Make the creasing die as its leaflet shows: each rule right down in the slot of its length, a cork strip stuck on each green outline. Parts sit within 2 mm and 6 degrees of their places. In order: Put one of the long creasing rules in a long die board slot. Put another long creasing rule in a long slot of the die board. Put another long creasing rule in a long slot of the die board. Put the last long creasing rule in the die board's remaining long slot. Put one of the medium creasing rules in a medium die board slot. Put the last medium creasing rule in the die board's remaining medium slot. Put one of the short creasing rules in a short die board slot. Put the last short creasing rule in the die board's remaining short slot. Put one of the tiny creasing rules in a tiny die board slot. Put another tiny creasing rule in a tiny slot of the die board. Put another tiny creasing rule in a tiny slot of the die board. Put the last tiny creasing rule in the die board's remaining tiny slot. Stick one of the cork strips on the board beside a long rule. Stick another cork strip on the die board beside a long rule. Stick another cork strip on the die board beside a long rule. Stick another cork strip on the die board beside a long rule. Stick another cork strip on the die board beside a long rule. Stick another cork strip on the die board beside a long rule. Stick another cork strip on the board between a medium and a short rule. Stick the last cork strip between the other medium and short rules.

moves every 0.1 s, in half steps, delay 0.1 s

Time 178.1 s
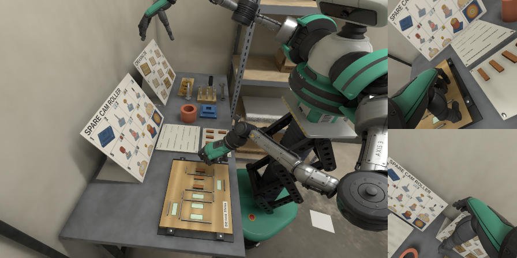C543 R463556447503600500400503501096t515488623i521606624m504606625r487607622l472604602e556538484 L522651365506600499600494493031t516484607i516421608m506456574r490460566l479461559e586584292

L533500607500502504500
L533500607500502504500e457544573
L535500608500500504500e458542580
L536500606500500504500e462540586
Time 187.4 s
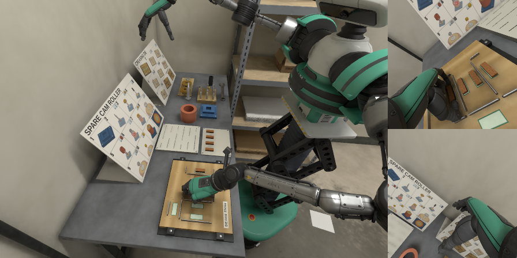C543 R463556447503600499400503501096t515488623i521606624m504606625r487607622l472604602e556539484 L506658330498600500600501492029t515484607i516423608m506455564r490458556l478459552e596576284

Lm500500506r500501504l501501506
Lm500500506r500503504l501501504
L500498500i500501500r500502503l501501504
L500496500r500501503l500500502
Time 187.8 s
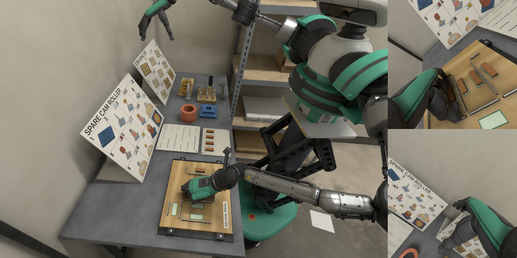C543 R463556447503600499400503501096t515488623i521606624m504606625r487607622l472604602e556538484 L506658330498600500600501492031t516484607i516421608m506456572r490460562l479461557e596576284

L500492500498500499500m500500501
L500488500
L503484499500500496500r500499501
L510482497498500493500
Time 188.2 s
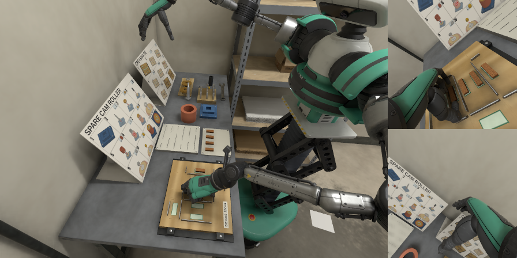C543 R463556447503600499400503501096t515488623i521606624m504606625r487607622l472604602e556538484 L506656330499600499600501492030t516484607i516422608m506456574r490461564l478461559e596576284

L520484497500500489500r500499501
L531490497499500487500
L531500497500500489500
L522508498498500493500
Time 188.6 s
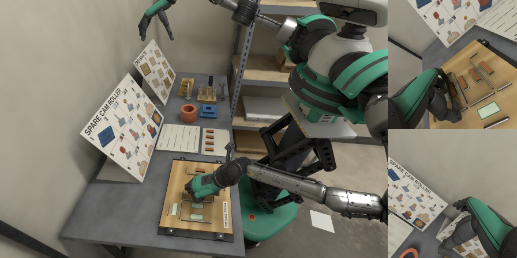C543 R463556447503600499400503501096t515488623i521606624m504606625r487607622l472604602e556538484 L511654329506600498600493493030t516484607i516422608m506456574r490460566l478461559e598574283

L511512500500500496500
L504512501
L500508500
L500504500
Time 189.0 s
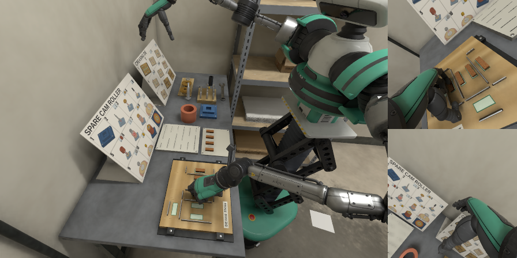C543 R463556447503600499400503501096t515488623i521606624m504606625r487607622l472604602e556538484 L513656329509600498599491492030t516484607i516422607m506456574r490460566l478461559e598574283

Li500499500
hold
Li500499501
L500498500i500499501
L500488500
L500478506
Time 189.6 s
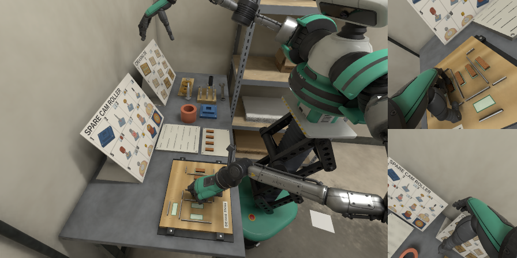C543 R463556447503600499400503501096t515488623i521606624m504606625r487607622l472604602e556539484 L513656329509600498599491493030t516484607i516422607m506456574r490460566l478461559e598574283

L502470516
L505474536
L509486559501500503500e482504508
L511496582
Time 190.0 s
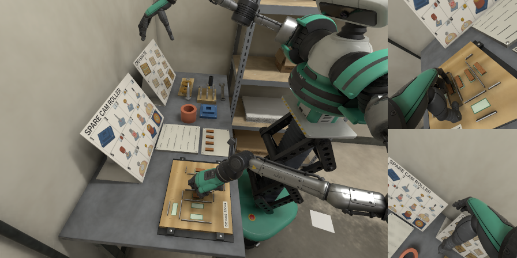C543 R463556447503600499400503501096t515488623i521606624m504606625r487607622l472604602e556538484 L514651332509600498599491493031t516484607i516421608m506456574r490460566l478461559e598573282

L512500597500500504500
L514502608500502504500
L515500611500500506500
L516500609502500507500
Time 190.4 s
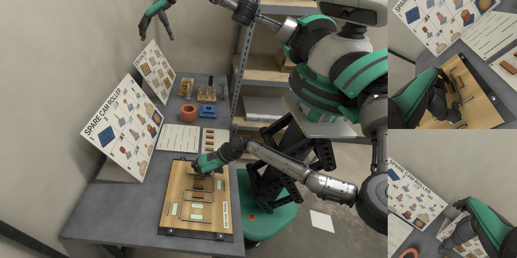C543 R463556447503600499400503501096t515488623i521606624m504606625r487607622l472604602e556538484 L516651353506600499600494492031t516484607i516421608m506456574r490460566l479461559e591578287

L516500609502500507500e450538547
L516502607
L513500604500500506500
L514508591
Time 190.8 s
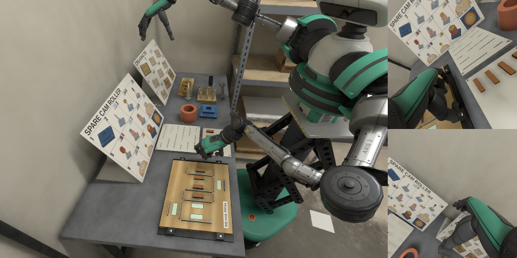C543 R463556447503600500400503501096t515488623i521606624m504606625r487607622l472604602e556538484 L519651375502600500600498492031t516484607i516421608m506456574r490460566l479461559e581586296

L512520573500500504500
L508530550
L504532527
L502528511
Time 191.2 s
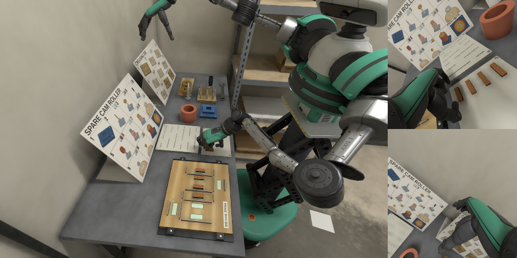C543 R463556447503600499400503501096t515488623i521606624m504606625r487607622l472604602e556538484 L521656389499600499600501493031t516484607i516421608m506456574r490460566l479461559e576594306

L501522503e499502504
L500514500
hold
hold
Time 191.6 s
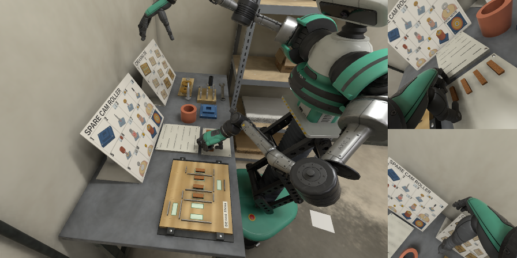C543 R463556447503600499400503501096t515488623i521606624m504606625r487607622l472604602e556538484 L521659389499600500600501493031t516484607i516421608m506456574r490460566l479461559e575595308

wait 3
L500504500501502503500
L500508500
L502510501
L502508501
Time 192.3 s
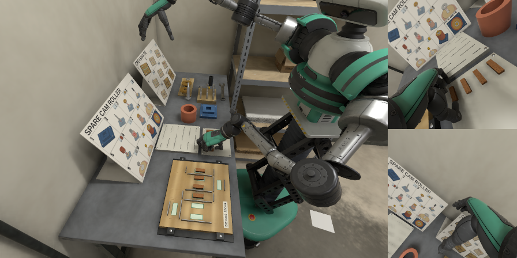C543 R463556447503600499400503501096t515488623i521606624m504606625r487607622l472604602e556538484 L521660389498600500600502492031t516484607i516421608m506456574r490460566l479461559e576596308

L500506500
hold
hold
L502500501
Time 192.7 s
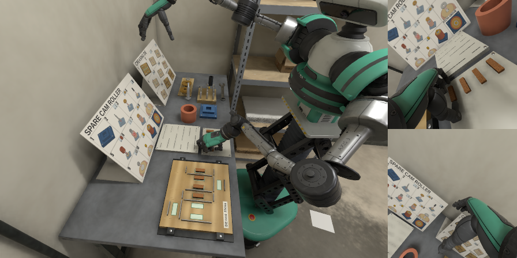C543 R463556447503600499400503501096t515488623i521606624m504606625r487607622l472604602e556538484 L521662389498600500600502492031t516484607i516421608m506456574r490460566l479461559e576596308

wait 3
Lt501495499i501505500
hold
Lt500495500i500505500
Lt500497500i500505500
Li500505500
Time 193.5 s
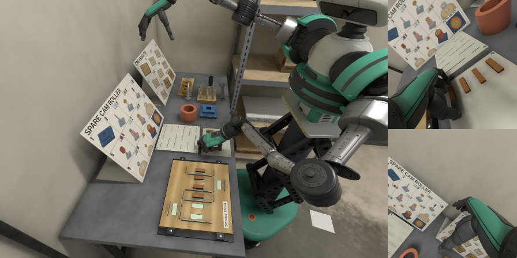C543 R463556447503600499400503501096t515488623i521606624m504606625r487607622l472604602e556538484 L521662389498600500600502492024t517480606i517426608m506456574r490460566l479461559e576596308

Lt500501500i500501500
Lt500499499i501503498m500500499r500500499l500500499
Lt500496499i501505498m500500497r500500497l501500497
Lt500495499i501505498
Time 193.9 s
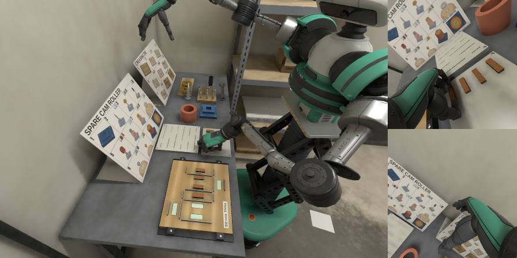C543 R463556447503600499400503501096t515488623i521606624m504606625r487607622l472604602e556538484 L521662389498600500600502492022t516480606i517429607m506456573r490460565l478461559e576596308

Lt501494499i501507499m500500497r500500497l501499497
Lt501493498i501507498m500500497r500500497
Lm500500497l500500498
Lm500500497r500500497l500500498
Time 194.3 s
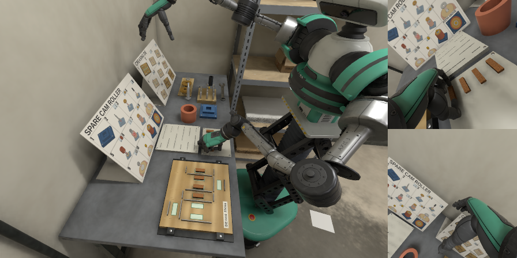C543 R463556447503600499400503501096t515488623i521606624m504606625r487607622l472604602e556538484 L521662389498600500600502492021t517479606i517429608m506456569r490460561l479460555e576596308

hold
Lm500500497r500499497l500499498
hold
Lm500500497l500499498
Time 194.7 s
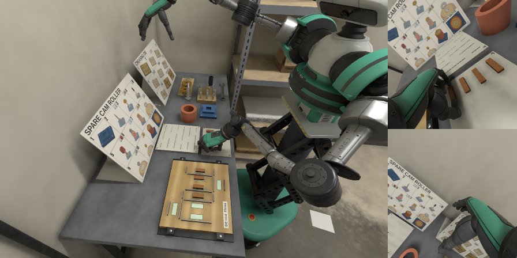C543 R463556447503600499400503501096t515488623i521606624m504606625r487607622l472604602e556538484 L521662389498600500600502492021t517479606i517429608m506456566r491459558l479459553e576596308

L500498500m500499498r499499499
L500490500
L500476496
L496458483m500499499r500499499
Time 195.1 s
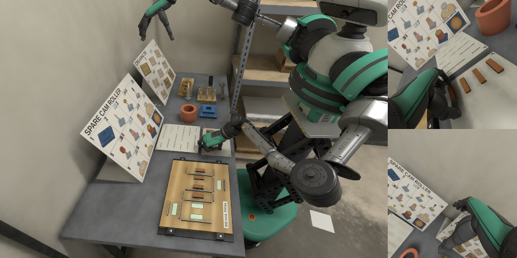C543 R463556447503600499400503501096t515488623i521606624m504606625r487607622l472604602e556538484 L521661389498600500600502492022t517479607i517429608m506455563r490458557l478458551e576596308

L492446467
L483452438
L481468411
L476484392e545450434
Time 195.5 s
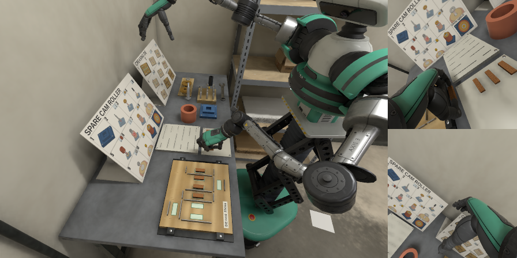C543 R463556447503600499400503501096t515488623i521606624m504606625r487607622l472604602e556538484 L519652381498600500600502492022t517479607i517429608m506454562r490458556l478458551e578591302

L474494385e547448439
L473498382
L475500383
L473498382500498500500
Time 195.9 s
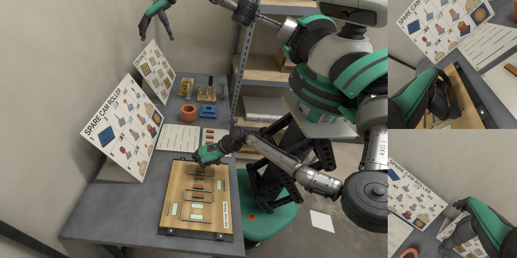C543 R463556447503600499400503501096t515488623i521606624m504606625r487607622l472604602e556539484 L513650358498600500600502491022t517479607i517429608m506454562r490458556l478458551e587581290

L473498382
L473498387
L476500392
L480506408
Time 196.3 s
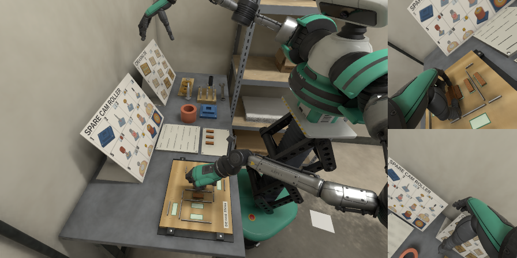C543 R463556447503600499400503501096t515488623i521606624m504606625r487607622l472604602e556538484 L508650335498600500600502492022t517479607i517429608m506454562r490458556l478458551e596574283

L484512425
L490520455
L494526476
L500526494
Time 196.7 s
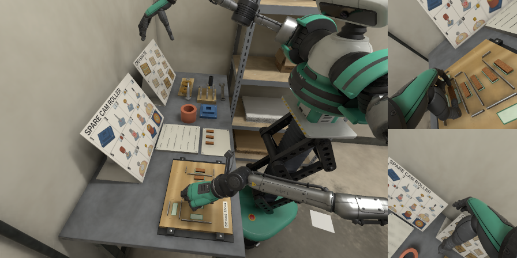C543 R463556447503600499400503501096t515488623i521606624m504606625r487607622l472604602e556539484 L505653321498600500600502492022t517479607i517429608m506454562r490458556l478458551e600572282

L501520498
L502510501
hold
hold
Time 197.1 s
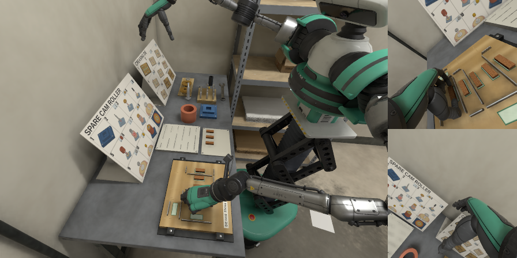C543 R463556447503600499400503501096t515488623i521606624m504606625r487607622l472604602e556539484 L505656321498600500600502492022t517479607i517429608m506454562r490458556l478458551e599573282

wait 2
L502502501498500499500
L502504501499502497500
L502504501
L500504500
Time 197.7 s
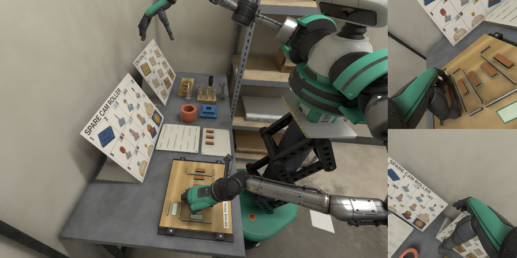C543 R463556447503600499400503501096t515488623i521606624m504606625r487607622l472604602e556539484 L506657321499600499600501492022t517479607i517429608m506454562r490458556l478458551e599574282

L500504500
L500506500
hold
hold
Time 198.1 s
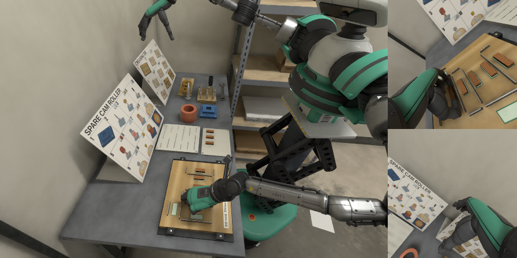C543 R463556447503600499400503501096t515488623i521606624m504606625r487607622l472604602e556539484 L505658321499600500600501491022t517479607i517429608m506454562r490458556l478458551e599574283

hold
Lt500495499i501506499
Lt500498500i500502500
L500500500t500501500i500499500
Lt500502500
Lt500503500i500498500
Lt498503500i500497500
Lt499504501i499494500m500501502r500501501l500501501
Lm500502506r500503503l500501504
